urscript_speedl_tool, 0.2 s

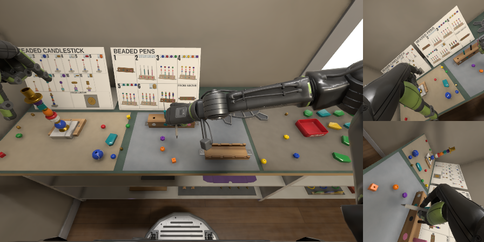R -19 450 359, -3 90 44, -100 -6 4, 0, tips 15 37 124, 16 56 125, 7 45 63, -10 43 56, -22 42 50. L -317 198 241, 0 100 0, 0 0 -100, 72, tips 15 12 123, 16 -105 124, 6 -44 75, -10 -40 67, -21 -39 60. Base. Head 0 50. Camera 566, 0 77 64, 100 0 0

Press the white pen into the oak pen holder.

speedl(in_tool([-0.098, 0.145, 0.039, -0.04, -0.69, 0.00]), a=5) # right
rq_move(255) # right
set_thumb([0.000, 0.000, 0.000]) # right
set_index([0.000, 0.000, 0.000]) # right
set_middle([0.000, 0.000, 0.000]) # right
set_ring([0.000, 0.000, 0.000]) # right
set_little([0.000, 0.000, 0.000]) # right
speedl(in_tool([0.002, -0.001, 0.000, 0.00, 0.00, 0.00]), a=5) # left
rq_move(64) # left
set_thumb([0.000, 0.000, 0.000]) # left
set_index([0.000, 0.000, 0.000]) # left
set_middle([0.000, 0.000, 0.000]) # left
set_ring([0.000, 0.000, 0.000]) # left
set_little([0.000, 0.000, 0.000]) # left
set_base([0.000, 0.000, 0.00])
set_head([0.00, 0.00])
